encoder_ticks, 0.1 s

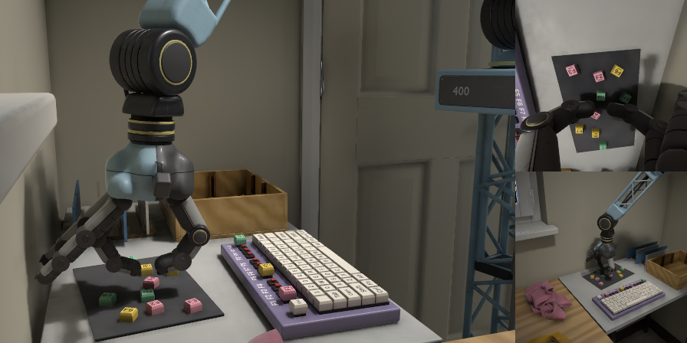R joints 19 57 21 90 -32 35 35, 809 -64 44, 7 -2 -100, 96 -28 7, 17, tips 0 -22 158, 30 125 157, 0 19 161, -30 125 157. Torso joints 535. Base. Camera 1053 587 306, -54 -82 -18, -84 54 0
2262,2692,2286,3075,1680,2450,2451,17,0,-22,158,30,125,157,0,19,161,-30,125,157,535,0,0,2048

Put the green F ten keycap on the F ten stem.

2260,2692,2284,3074,1678,2446,2453,17,0,-22,158,30,125,157,0,18,160,-30,125,156,535,0,0,2048
